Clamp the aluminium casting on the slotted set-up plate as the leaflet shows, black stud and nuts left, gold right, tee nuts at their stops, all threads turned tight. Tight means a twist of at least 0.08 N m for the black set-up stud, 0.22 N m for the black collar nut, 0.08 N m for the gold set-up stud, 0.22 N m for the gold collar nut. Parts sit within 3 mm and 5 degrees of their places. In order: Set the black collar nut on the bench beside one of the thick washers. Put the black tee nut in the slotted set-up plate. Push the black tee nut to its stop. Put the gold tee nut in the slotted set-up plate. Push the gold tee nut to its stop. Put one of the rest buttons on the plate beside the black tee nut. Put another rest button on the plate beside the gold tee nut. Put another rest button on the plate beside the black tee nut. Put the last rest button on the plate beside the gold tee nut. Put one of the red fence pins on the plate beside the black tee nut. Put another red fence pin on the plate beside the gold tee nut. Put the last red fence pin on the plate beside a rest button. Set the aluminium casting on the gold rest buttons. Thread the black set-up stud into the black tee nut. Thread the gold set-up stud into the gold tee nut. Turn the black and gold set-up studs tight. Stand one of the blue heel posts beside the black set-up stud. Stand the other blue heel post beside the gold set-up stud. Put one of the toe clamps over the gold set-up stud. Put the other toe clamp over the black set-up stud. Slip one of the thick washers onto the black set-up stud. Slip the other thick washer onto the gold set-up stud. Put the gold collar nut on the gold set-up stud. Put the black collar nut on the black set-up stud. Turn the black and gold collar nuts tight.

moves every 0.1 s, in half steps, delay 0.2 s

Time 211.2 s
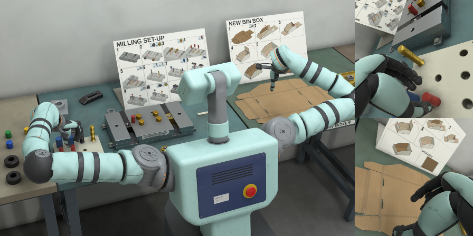C537 R604734621500600500526500597029t513511604i513568605m505536562e662714565 L416767562500600500451500413027t513480605i520441605m506440605e416713472

hold
hold
L502498498t500497500i500502500m500502500
Lt500494500i500504500m500504500
Lm500504500
Lt500495500i500504500m500504500
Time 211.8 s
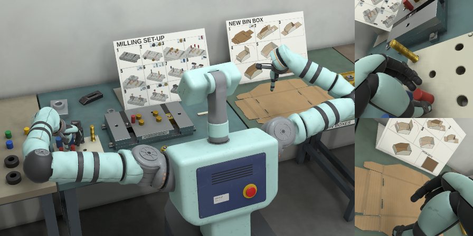C537 R604734621500600500526500597029t513511604i513568605m505536562e662714565 L416771562500600500451500413026t513480605i520441605m506441605e416713472

Lt500495500i500504500m500504500
Lt500497500i500504500m500504500
Lt500501499i500504500m500505500
Li500504500m500505500
Lt500501500i500504500m499500500
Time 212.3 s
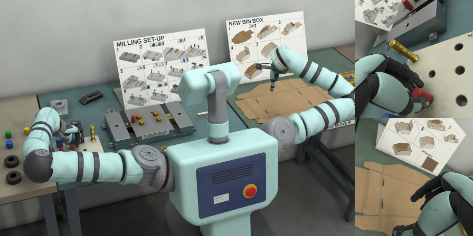C537 R604734621500600500526500597029t513511604i513568605m505536562e662714565 L416771562500600500451500413013t513473605i520447605m506447605e416713472

Li500504500
Lt500501500i500505500
Lt500498500i500501500m500501500
Lt500493498i499501499m500503499
Lt501492498i499501499
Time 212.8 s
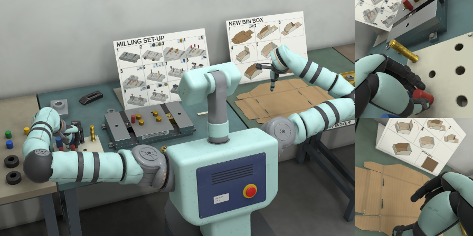C537 R604734621500600500526500597029t513511604i513568605m505536562e662714565 L416771562500600500451500413012t513476605i520453605m505448605e416713472

Li499502499
Li499504499m500503499
Lt500493498i499505498m500504498
Lt500492498
Lm500505498
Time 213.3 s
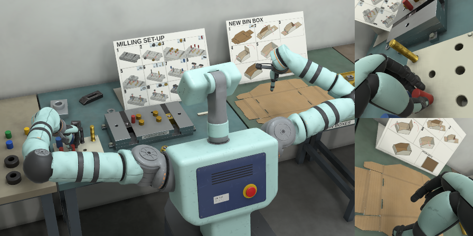C537 R604734621500600500526500597029t513511604i513568605m505536562e662714565 L416771562500600500451500413009t513473604i520452605m505450605e416713472

L502492500t501491498
L502478500
L500460498t501490497
L500432498
L506412502i499505498
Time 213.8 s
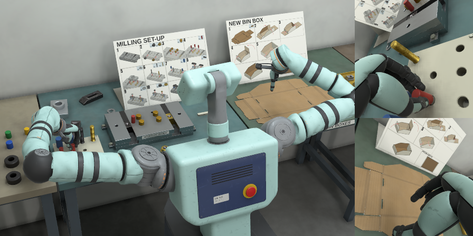C537 R604734621500600500526500597029t513511604i513568605m505536562e662714565 L416769562500600500451500413008t513473604i520453605m505450605e416713472

L525412515t501490497m500505498
L543426532t501488496i499506498m500506497
L562452550
L574476559
L580490561
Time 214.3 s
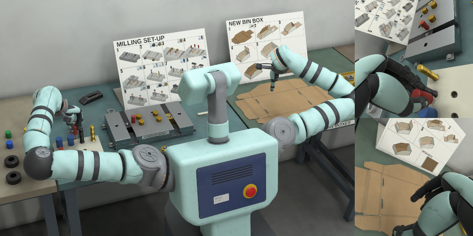C537 R604734620500600500526500597029t513511604i513568605m505536562e662714565 L421749566500600500451500413008t513473604i520453605m506450605e416711474

L580494563
L580496563e497486576
L580496563e503480580
L580496563
L582496561
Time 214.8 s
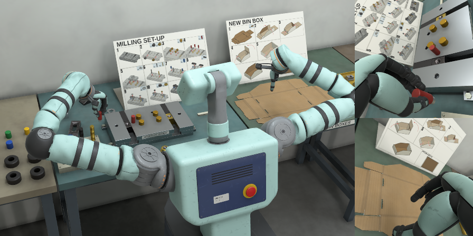C537 R604734621500600500526500597029t513511604i513568605m505536562e662714565 L442746583500600499451499413008t513473604i520453605m506450605e414707493

L580498563
L580498563
L580496563e535480587
L580496563
L578502561
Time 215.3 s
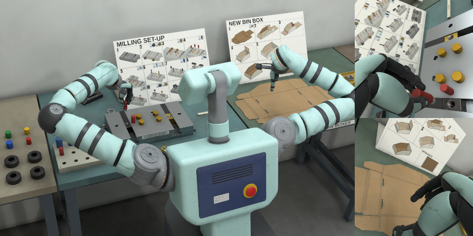C537 R604734621500600500526500597029t513511604i513568605m505536562e662713565 L464746601500600499451499413008t513473604i520453605m506450605e418703516

L574512557
L560536548
L543556536
L521552517
L504540502
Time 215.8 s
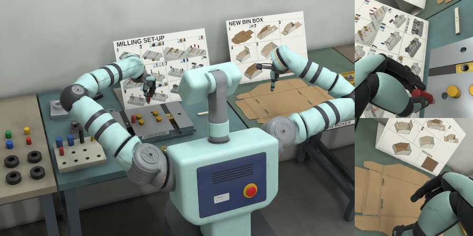C537 R605734621500600500526500597029t513511604i513568605m505536562e662713565 L484750617500600499451499413008t513473604i520453605m506450605e429701538

L498522496
L498508498
L498500498
hold
hold
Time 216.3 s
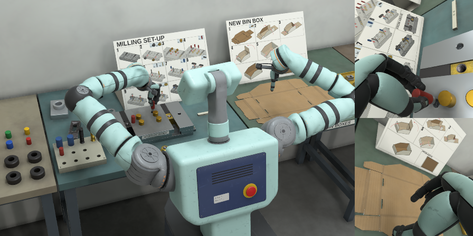C537 R604734621500600500526500597029t513511604i513568605m505536562e662714565 L487760620500600500451500413008t513473604i520453605m506450605e431705542

hold
hold
hold
L496496496
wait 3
L500504496
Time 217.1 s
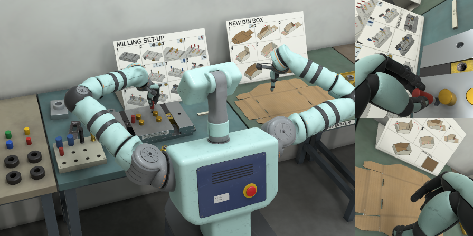C537 R604734621500600500526500597029t513511604i513568605m505536562e662714565 L487760620500600500451500413008t513473604i520453605m506450605e431705542

L500510494502500498500
L500512494e498502502
L498512494
L500510496
L500510498
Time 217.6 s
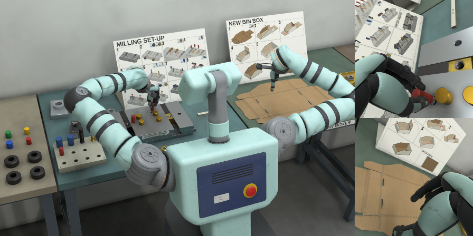C537 R604734621500600500526500597029t513511604i513568605m505536562e662714565 L487762619501600500451501413008t513473604i520453605m506450605e430706541

L500506498
Li499505498m499507497
hold
hold
Lt501494499i499502500m500503499
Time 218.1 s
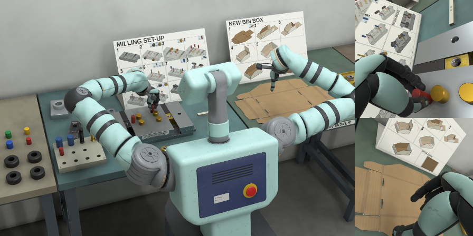C537 R604734621500600500526500597029t513511604i513568605m505536562e662714565 L487764619501600500451501413008t513473604i520453605m506450604e430706542

Lt500501500i500499500m501500500
Lt500501500i500499500m501499500
Lt500501500i500498500m500498500
Lt500502500i500498500m500498500
Lt500503500i500497500m500497500
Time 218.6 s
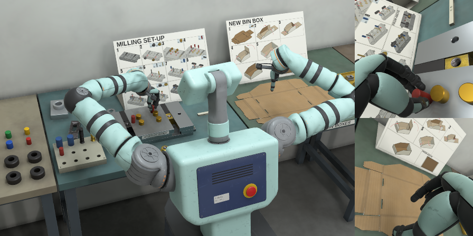C537 R604734621500600500526500597029t513511604i513568605m505536562e662714565 L487764619501600500451501413011t513474604i520452605m506449605e430706542

Lt500505500i500493500m500495500
Lt500503500i500493500
hold
hold
L498486496
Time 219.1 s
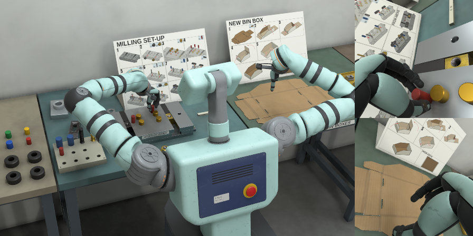C537 R604734621500600500526500597029t513511604i513568605m505536562e662714565 L487765619501600500451501413021t513478604i520446605m506444605e430706542

L498468496i500499500
L494448488500494500500
L481430475500484500500
L464436453500472500500t500502500i500498500m500498500
L447464432500460500500
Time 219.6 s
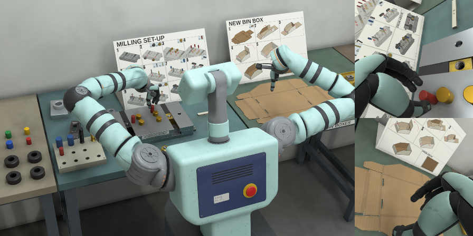C537 R604734621500600500526500597029t513511604i513568605m505536562e662714565 L486759619501600500453501412023t513479604i520443605m506443605e430704540

L435490418500452500500
L431504415498450500500
L429508417498448500500
L427510419498446500500
L423510423498446502500
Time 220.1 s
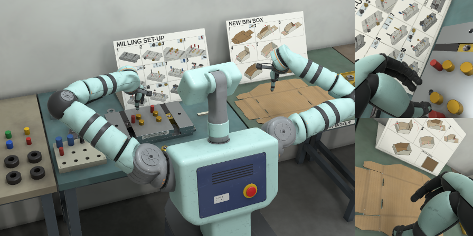C537 R604734621500600500526500597029t513511604i513568605m505536562e662714565 L472751601501600501488501401026t512481604i520441605m506441605e422696520

L419510427498448502500
L413510433498448500500
L410510437498446500500
L410510439498446502500
L408510444498446502500
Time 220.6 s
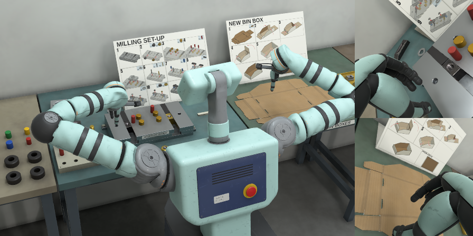C537 R604734621500600500526500597029t513511604i513568605m505536562e662714565 L451754581501600502537501407027t512481604i520441605m506441605e416701497

L404510448498446500500
L402512450498448500500
L402510454498448502500
L402510456498448502500
L417508463498456502500
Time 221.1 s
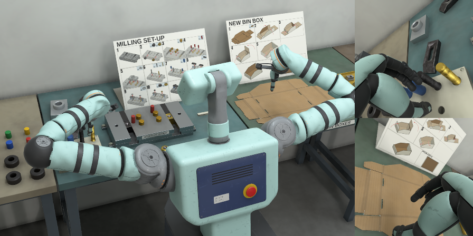C537 R604734621500600500526500597029t513511604i513568605m505536562e662714565 L425757566501600501577500436027t512481604i520441605m506441605e415709480

L443504472498470502500
L467502483498482502500
L484500493498490502500
L494498496
hold
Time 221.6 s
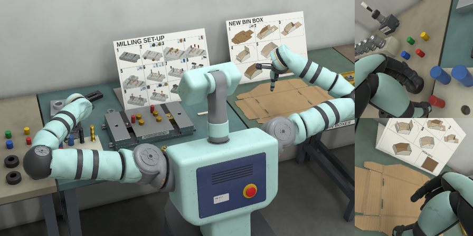C537 R604734621500600500526500597029t513511604i513568605m505536562e662713565 L406759558500600501594500466027t512481604i520441605m506441605e415712475

hold
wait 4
L502498500
hold
hold
hold
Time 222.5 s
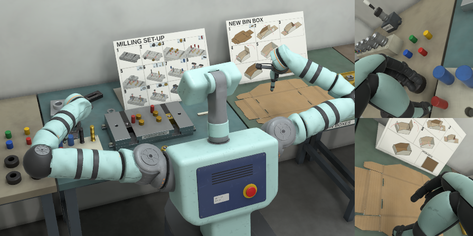C537 R604734621500600500526500597029t513511604i513568605m505536562e662713565 L406760558499600500595501467027t512481604i520441605m506441605e415712476

L502508498
L502520496502500498500
L502532496
L502538498
L502534498
L500526498
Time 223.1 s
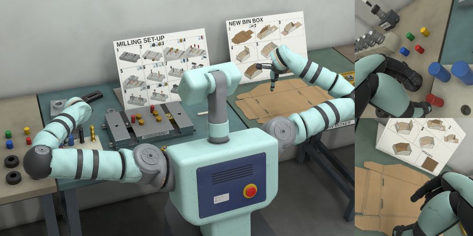C537 R604734621500600500526500597029t513511604i513568605m505536562e662713565 L406764558500600500595500467027t512481604i520441605m506441605e415712476

L500512498
hold
hold
Lt500497500i500502500m500502500
Lt500495500i500504500m500504500
